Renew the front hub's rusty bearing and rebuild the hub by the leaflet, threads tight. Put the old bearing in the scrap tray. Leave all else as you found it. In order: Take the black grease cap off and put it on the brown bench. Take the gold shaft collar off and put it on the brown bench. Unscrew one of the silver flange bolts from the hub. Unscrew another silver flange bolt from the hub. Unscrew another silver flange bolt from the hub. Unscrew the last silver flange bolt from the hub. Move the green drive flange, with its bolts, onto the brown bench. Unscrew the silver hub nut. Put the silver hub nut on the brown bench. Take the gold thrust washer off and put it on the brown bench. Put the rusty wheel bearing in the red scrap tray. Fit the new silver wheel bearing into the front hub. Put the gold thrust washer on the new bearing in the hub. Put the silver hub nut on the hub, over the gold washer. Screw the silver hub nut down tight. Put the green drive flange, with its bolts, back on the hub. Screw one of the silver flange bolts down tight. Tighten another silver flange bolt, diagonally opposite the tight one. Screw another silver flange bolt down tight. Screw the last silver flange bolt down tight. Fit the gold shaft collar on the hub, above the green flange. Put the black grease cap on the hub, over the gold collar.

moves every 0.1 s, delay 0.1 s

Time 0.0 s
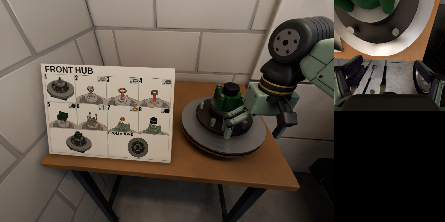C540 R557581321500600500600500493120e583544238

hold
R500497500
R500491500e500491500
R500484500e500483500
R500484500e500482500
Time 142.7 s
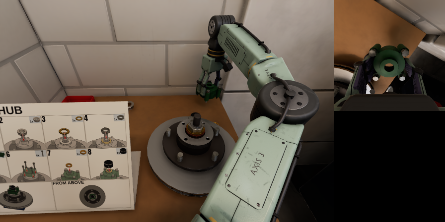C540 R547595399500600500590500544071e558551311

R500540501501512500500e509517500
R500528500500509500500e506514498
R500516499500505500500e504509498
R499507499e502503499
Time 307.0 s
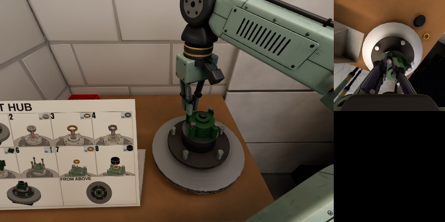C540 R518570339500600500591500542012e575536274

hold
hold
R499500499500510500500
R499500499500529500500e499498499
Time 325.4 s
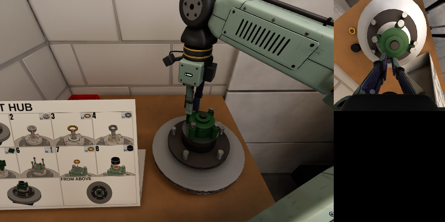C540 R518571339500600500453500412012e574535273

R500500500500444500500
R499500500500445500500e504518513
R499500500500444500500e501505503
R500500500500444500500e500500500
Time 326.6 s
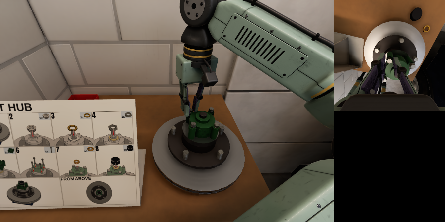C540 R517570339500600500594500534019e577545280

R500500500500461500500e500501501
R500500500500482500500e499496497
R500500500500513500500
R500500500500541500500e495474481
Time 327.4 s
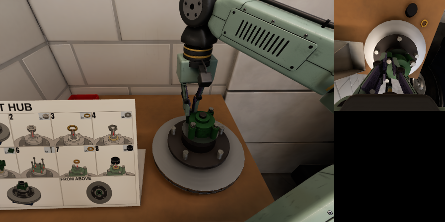C540 R518571339500600500600500500012e575536274

R499500499500557501500e500498498
R499500500500558501500e501501500
R499500500500558500500e501502501
R499500500500557500500e501504503
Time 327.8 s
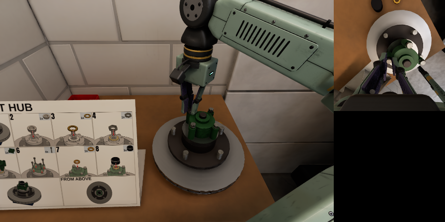C540 R518571339500600500567500426012e575536274

R499500500500557500500e501502501
R499500500500558500500e500499499
R499500500500558500500e499497498
R499500500500553500500e498494495
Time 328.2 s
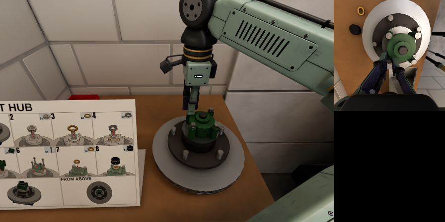C540 R518571339500600500490500400012e575536274

R499500501500535500500
hold
hold
hold
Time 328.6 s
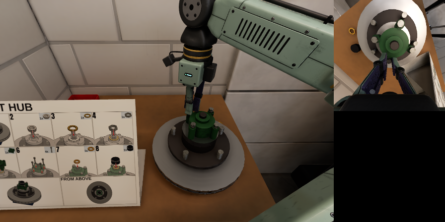C540 R518571339500600499451500413012e574533272

R500500500501477500510
R500500500501455500507
R499500501500444501500
R500500501500444500500e504520516
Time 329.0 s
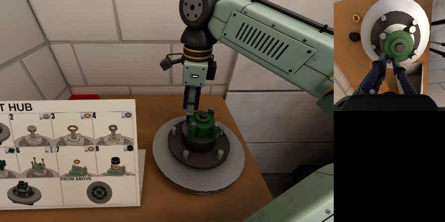C540 R518571339500600500490500400019e576539276

R500500500500445500500e501508506
R500500499500444499500e500502502
R500500500500445500500e500501501
R500500500500444500500e500502502
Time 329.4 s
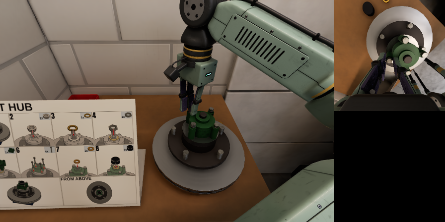C540 R517571339500600500565500424019e577544280

R500500500500445500500e500501501
R500500500500445500500e499498500
R500500500500445500500e499496498
R500500500500444500500e500499499
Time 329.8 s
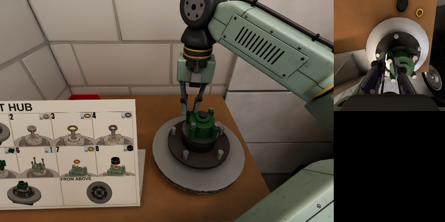C540 R517571339500600500600500494019e577545280

R500500500500444500500e500500500
R500500500500448500488e499497498
R500500500500461500500e500498498
R500500500500480500500
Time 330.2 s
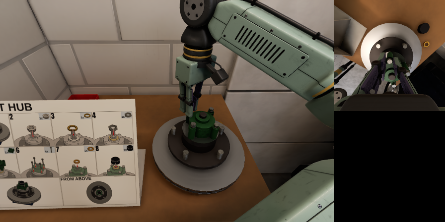C540 R517571339500600500576501565017e577544280

R500500500500509500500
R499500499500534500500e496481486
R499500499500546500500
R499500499500548500500e495483488
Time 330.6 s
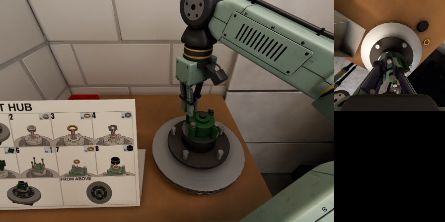C540 R518571339500600500588500548012e576541277

R499500499500549500500e497490493
R499499500500549500500e499497499
R499499500500548500500e499499500
R499499500500545500500e500500500
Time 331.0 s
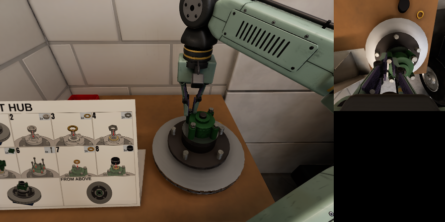C540 R518571339500600500598500480011e575536274

R499499500500529500500
hold
hold
R499499500500501501500
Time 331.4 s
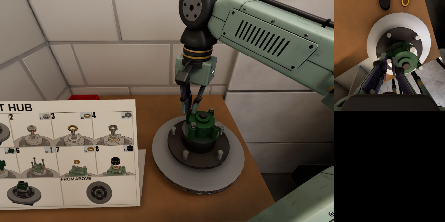C540 R518571339501600500586499449011e575535273

hold
R499499500500504500500e501503502
R499499500500523500500e501504503
R499499500500541500500e502505504
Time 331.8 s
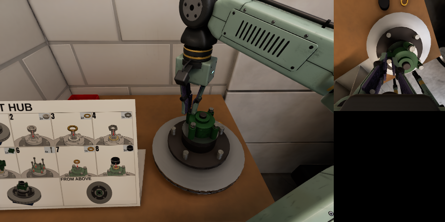C540 R518571339501600500583499444011e575536274

R499499500500533501500
R499500501500513501500e501503501
hold
hold
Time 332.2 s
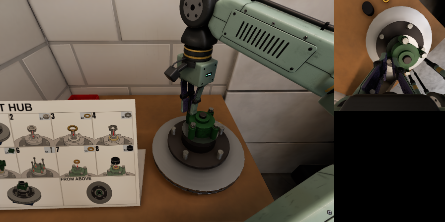C540 R518571339500600500557500418012e575537275

R499500500501500500510
R499500500501500500507
hold
hold
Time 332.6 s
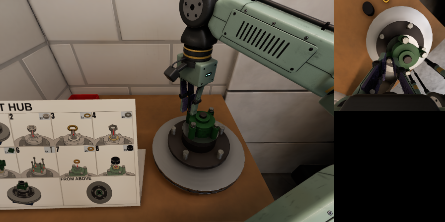C540 R518571339500600500557500418019e575537275

R500498500
R500489500
R500480498500499500500
R500482490500495500500
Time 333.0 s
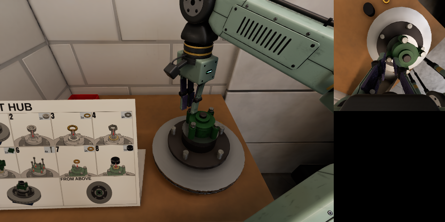C540 R517568338500600500557500418019e575536275

R501491482500491500500
R501498476499487500500
R501501473499486500500
R500502475500487500500
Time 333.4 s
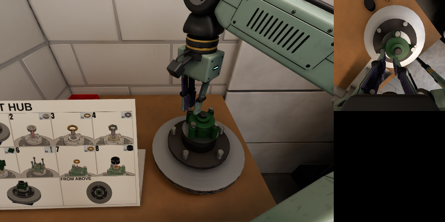C540 R518564331500600500569500427019e576537272

R500502478500485500500
R500501487499470500500e505509500
R500501496499455500500e501502501
R500500500499447500500e500502504
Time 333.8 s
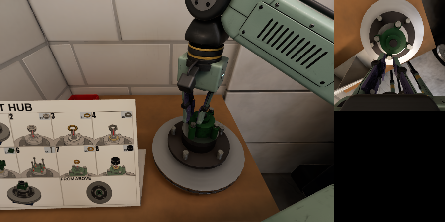C540 R518565323500600500589500455019e580542269

R500500500500444500500e500502503
R500500500500444500500e500500500
R500500500500444500500e500500500
R500500500500443500500e500501502
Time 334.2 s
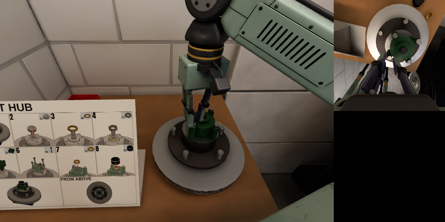C540 R518565323500600500594500533019e580543270

R500500501500443500500e500500501
R500500500500445500500e499497498
R500500500500444500500e499497497
R500500500501445500500e500501500
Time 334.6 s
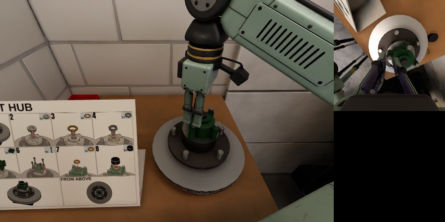C540 R518565323500600499540501592019e580543270

R500500500501445500500e500501501
R500500500500444500500e500498498
R500500500500443500500e500501502
R500500500500443500500e500502502
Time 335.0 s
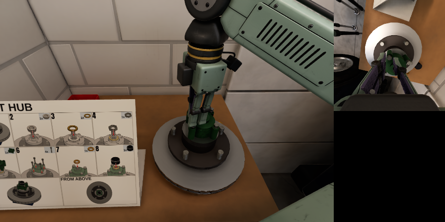C540 R518565323500600500462500592019e580542270

R500500500500447500500e500502502
R500500500500467500500e500500501
R500500500500487500500
R500500500
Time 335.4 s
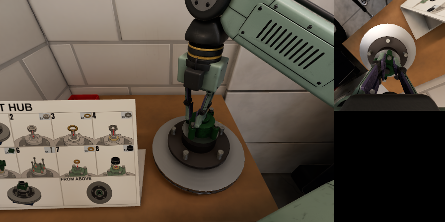C540 R518565323500600500416500554019e580543271

R500500500500500500500
R500501500
R500506500
R500512500
R500512500
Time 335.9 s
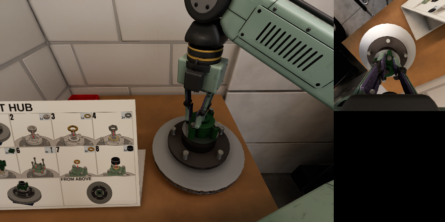C540 R518566323500600500415500553019e580544271

R500509500
hold
hold
hold
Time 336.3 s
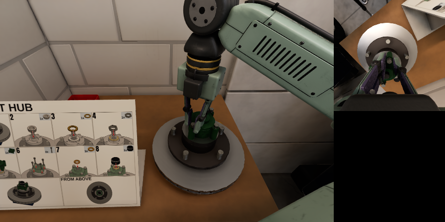C540 R518570323500600500416500554019e581546271

R500500500500500500488
hold
hold
hold
hold
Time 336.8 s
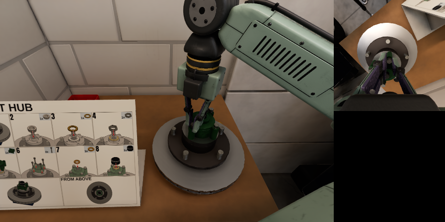C540 R518570323500600500416500554013e581546271

hold
hold
hold
R500500500500512500500e498491491
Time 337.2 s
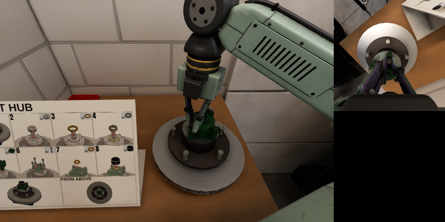C540 R518570323500600500416500554012e581546271

R500500500500533500500
R500500500500549500500e495480482
R500500500500553500500e497487489
R500500499500553500500e499496497
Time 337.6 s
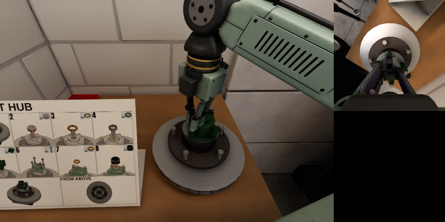C540 R518570323500600500444500583012e580541266

R500500499500555500500e499498498
R500500499499555500500e499499499
R500500499499555500500e500500500
R500500499500555500500e500500501
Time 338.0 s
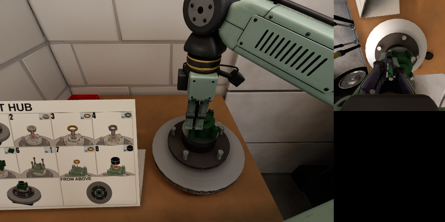C540 R518570323500600500518500598012e579539264

R500500499500553500500e501502502
R500500499499554500500e501504504
R500500499499555500500e500501501
R499500499500553500500e500500500
